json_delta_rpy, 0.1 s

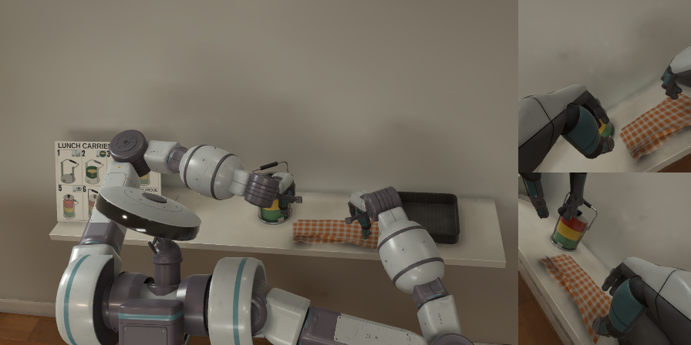R 580 -470 86, 20 2 -98, 92 33 19, 61, tips 21 17 153, 30 99 155, 5 99 154. L 579 -244 165, 26 -3 -97, -96 7 -26, 30, tips 22 -33 154, 30 -83 155, 6 -83 155. Base. Camera -809 -496 1270, 80 19 -57, 15 -98 -12

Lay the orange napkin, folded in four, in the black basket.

{"right": {"position": {"x": 3.0, "y": 3.6, "z": 0.6}, "rotation": {"roll": -0.2, "pitch": 0.6, "yaw": 4.0}, "grip": 0.54}}
